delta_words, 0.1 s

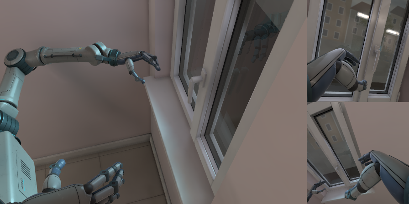R -121 488 217, 16 53 83, 99 -10 -13, 93, tips 15 -10 122, 21 103 119, 4 105 123, -13 105 119, -28 101 98. L -17 768 708, 64 42 -64, -76 46 -46, 58, tips 15 -11 122, 21 -84 123, 4 -84 123, -12 -85 120, -28 -86 105. Camera 1972, 0 80 60, 100 0 0

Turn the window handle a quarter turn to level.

R right 0 L right 23 down 22 near 11 tipnear 8 ccw 2 tipright 6 open 1t500500500i500500500m500500501r500500500l500500500
